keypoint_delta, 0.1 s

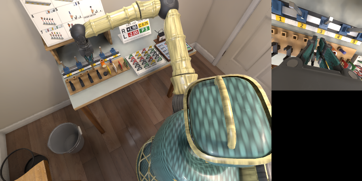R -315 718 669, -7 99 11, 87 1 49, 9. Base. Camera 817, -1 86 51, 100 1 0

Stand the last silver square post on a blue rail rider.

R510479513508501505493501497 B500500500
